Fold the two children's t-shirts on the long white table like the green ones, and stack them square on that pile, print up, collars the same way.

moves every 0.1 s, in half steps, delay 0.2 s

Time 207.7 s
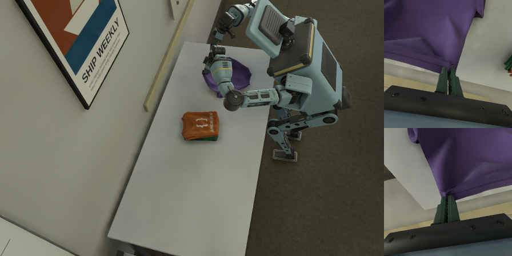C557 R502870657459591504477494403003e575843708 L485870597463591517472506404005e525842516

R477522508 L476522507500498500500
R476524507 L476524507
R474524506 L475524509
R476524507 L475522509499500502500
R476524507 L476524507
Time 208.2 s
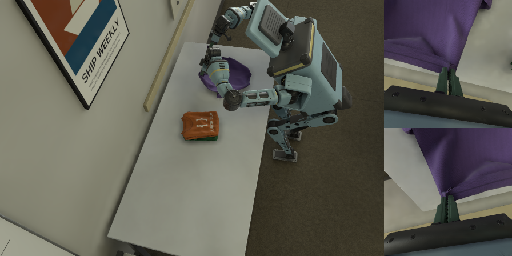C557 R495876659460591504477494403003e572846706 L478876599463591516472506404005e524845520

R476524507502500501500 L476524507
R476524507 L474524506
R476524507 L474524506
R476524507 L475524509
R476524507 L475524509
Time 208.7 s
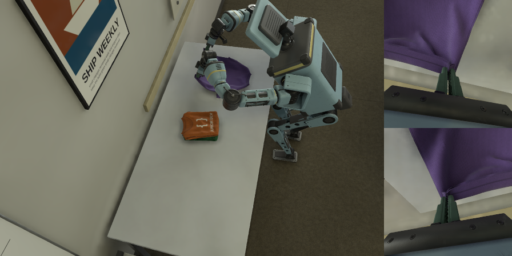C557 R488883661459591505477495403003e570849704 L471883601462591516472505404005e523849523

R476524507 L476524507
R476526507 L476524507e499504515
R476526507 L476524507
R476524507 L476524507
R477524506 L477526506
